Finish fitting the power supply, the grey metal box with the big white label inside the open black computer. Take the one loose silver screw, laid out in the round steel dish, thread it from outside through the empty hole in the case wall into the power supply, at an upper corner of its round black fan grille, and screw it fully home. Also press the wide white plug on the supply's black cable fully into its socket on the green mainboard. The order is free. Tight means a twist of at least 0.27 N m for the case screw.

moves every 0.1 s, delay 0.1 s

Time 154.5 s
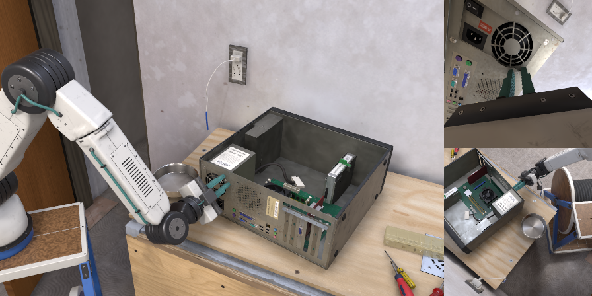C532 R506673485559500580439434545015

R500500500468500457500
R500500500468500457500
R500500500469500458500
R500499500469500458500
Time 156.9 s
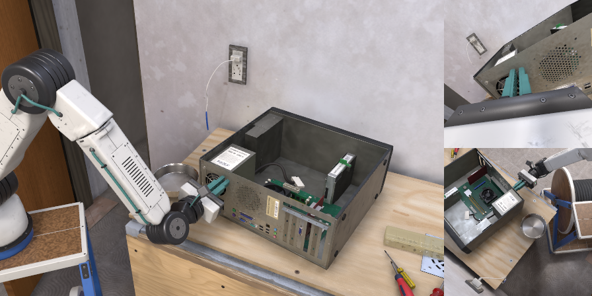C532 R506673485559500581577528443007

R500500500515500520500
R500500500523500531500
R499500500529500538500
R499500500531500541500
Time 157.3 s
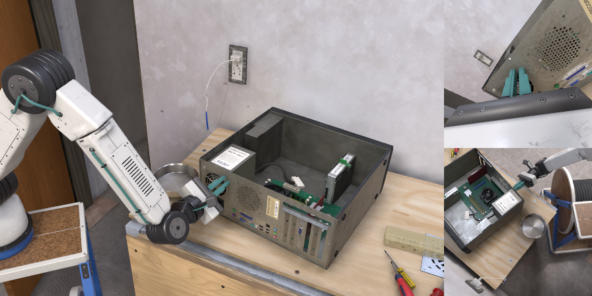C532 R506673485559500581560567456007

R499500500532500543500
R499500500532499543500
R499499500532499542500
R499499500532500542500
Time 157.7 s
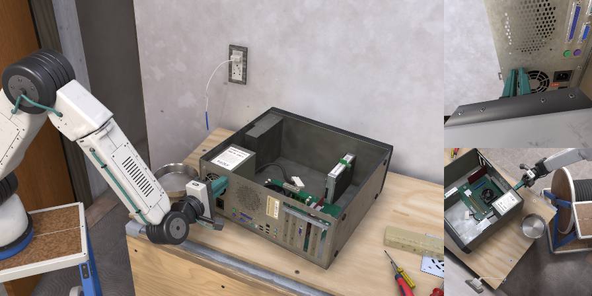C532 R506673485559500581503600498007

R499499500532500542500
R499499500532500542500
R499499500532500542500
R499499500532499542500
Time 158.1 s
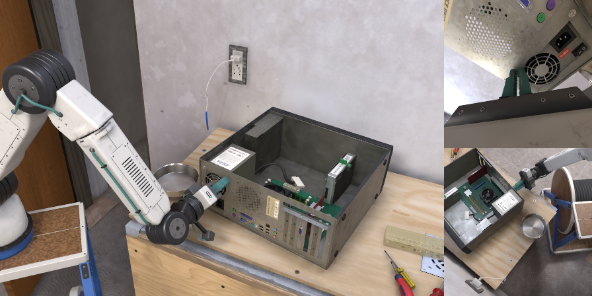C532 R506673485560500580438564546007

R499499500532499542500
R500499500532500542500
R500499500532500542500
R500499500532499542500
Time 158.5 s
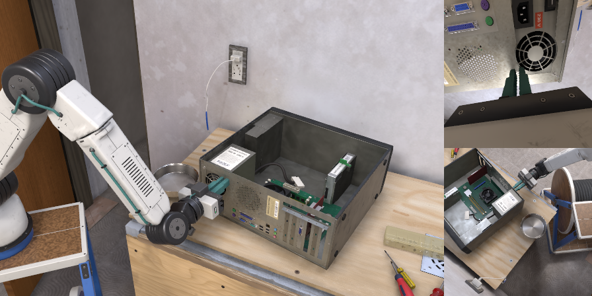C532 R506673485560500580420500560007

R500499500532499543500
R500499500532500543500
R500499500532500542500
R500499500532500542500
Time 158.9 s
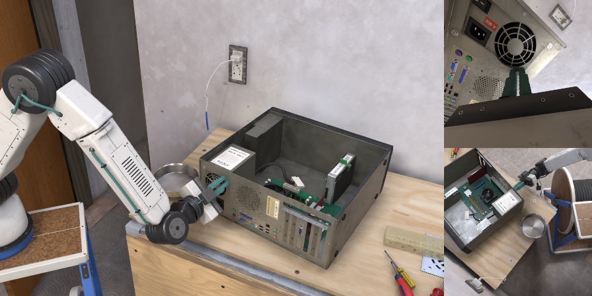C532 R506673485560500580445427541007

R500499500532499542500
R500499500532499542500
R500499500532500543500
R500499500532500542500
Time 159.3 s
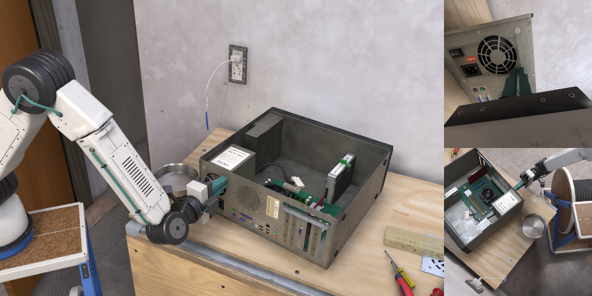C532 R506673485559500581504400497007

R500499500530500540500
R500499500524499533500
R500500500517499523500
R500500500509500512500
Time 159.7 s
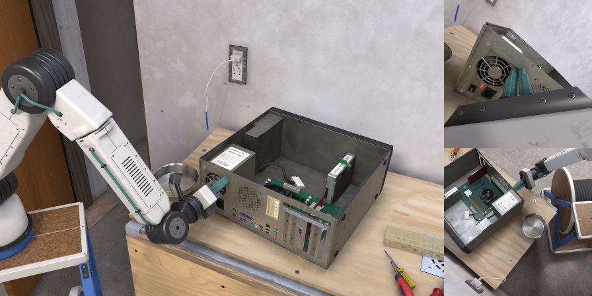C532 R506673485559500581553425461007

hold
hold
R500500500500500500510
R500500500500500500508
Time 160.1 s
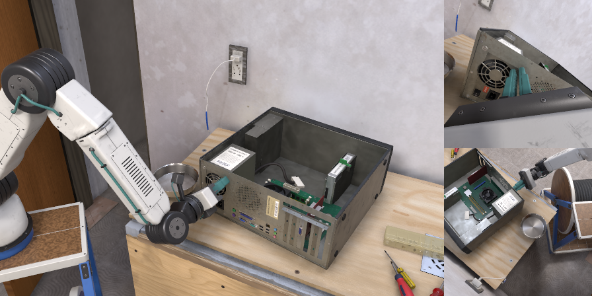C532 R506673485559500580558430457007

hold
hold
R500500500499499498500
R500499500492500490500
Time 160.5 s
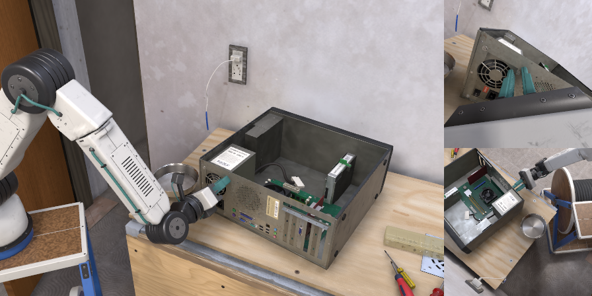C532 R506673485559500580558430457015

R500499500484500479500
R499500500476500468500
R500501500471500460500
R500500500468500457500
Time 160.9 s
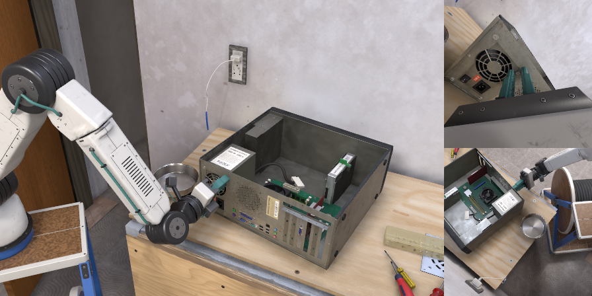C532 R506673485559500581526405481015

R500500500467500456500
R500499500467500456500
R500500500467500456500
R500500500467500456500
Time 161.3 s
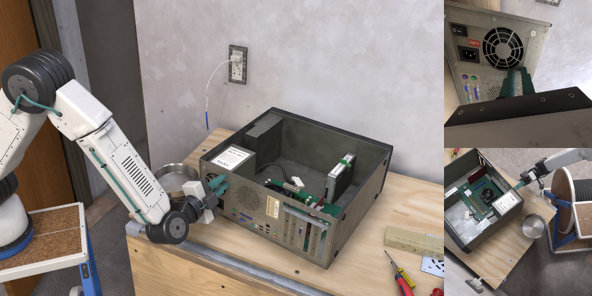C532 R506673485559500581461413529015

R500500501469500458500
R500499501475500466500
R500499500483500476485
R501499500491500488500
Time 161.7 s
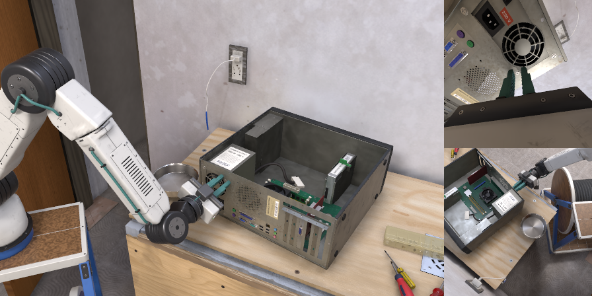C532 R506673485559500580425465556015

hold
hold
R500500501501499501500
R500500501505499505500
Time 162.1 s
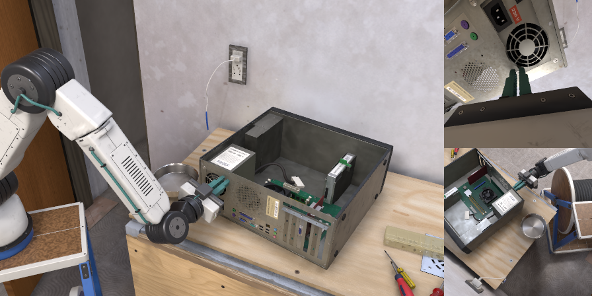C532 R506673485560500580423472557007

R500500501508500510500
R500500501510500514500
R500500501511500515500
R500500501511500514500
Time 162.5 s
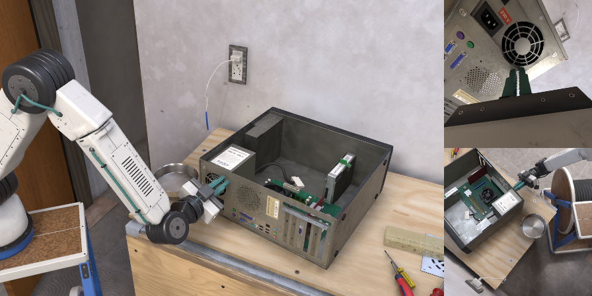C532 R506673485560500580430451552007

R500500501510499513500
R499500501509499512500
R499500501507500510500
R499500501505500506500
